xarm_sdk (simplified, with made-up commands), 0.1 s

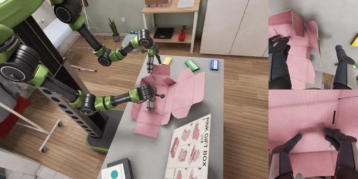R 549 -38 899, 0 -1 -100, -9 -100 1, 64, tips 0 -41 145, 12 40 147, -12 40 147. L 541 207 998, 11 -33 -94, 34 90 -28, 126, tips 0 73 146, 12 -73 147, -12 -73 147. Base. Camera 709 -564 1769, -28 57 -78, 96 21 -19
right.set_servo_cartesian([548.5, -38.4, 899.3, 179.7, 0.0, -5.1])
right.set_gripper_position(429)
right.move_thumb(0.0, -40.8, 145.5)
right.move_index(11.5, 39.9, 146.5)
right.move_middle(-11.5, 40.0, 146.6)
left.set_servo_cartesian([540.9, 207.2, 998.2, -163.2, 12.1, 163.2])
left.set_gripper_position(850)
left.move_thumb(0.0, 73.1, 146.1)
left.move_index(11.5, -72.8, 146.8)
left.move_middle(-11.5, -72.6, 147.0)
base.move(0.0, 0.0, 0.0)

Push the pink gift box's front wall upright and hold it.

right.set_servo_cartesian([547.4, -38.8, 885.3, 180.0, 0.4, -5.1])
right.set_gripper_position(444)
right.move_thumb(0.0, -44.5, 146.1)
right.move_index(11.5, 43.9, 147.4)
right.move_middle(-11.5, 32.6, 146.9)
left.set_servo_cartesian([536.7, 186.4, 1028.9, -171.2, 13.4, 142.6])
left.set_gripper_position(838)
left.move_thumb(0.0, 68.9, 147.2)
left.move_index(11.5, -68.6, 147.8)
left.move_middle(-11.5, -69.4, 148.1)
base.move(0.0, -0.1, 0.0)
